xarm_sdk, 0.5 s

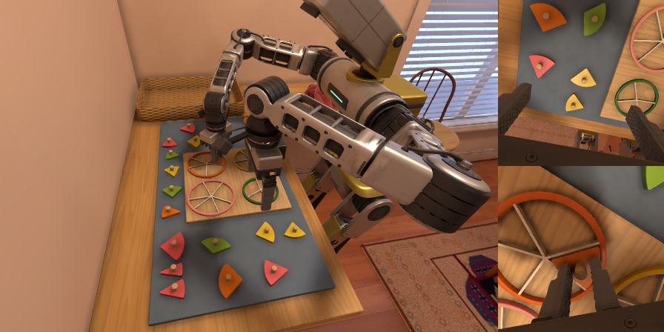R 452 -104 889, 0 0 -100, -74 -67 0, 22. L 400 238 1076, 0 0 -100, 0 -100 0, 110. Base. Camera 531 640 1497, -19 -73 -66, -97 22 4
right.set_servo_cartesian([452.0, -104.3, 889.0, 179.9, 0.0, -47.6])
right.set_gripper_position(170)
left.set_servo_cartesian([399.7, 238.4, 1076.4, 180.0, 0.0, 0.0])
left.set_gripper_position(850)
base.move(0.0, 0.0, 0.0)

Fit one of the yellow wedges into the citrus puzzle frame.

right.set_servo_cartesian([462.6, -126.7, 921.6, 179.9, 0.0, -47.1])
right.set_gripper_position(239)
base.move(-0.2, 0.0, 0.0)
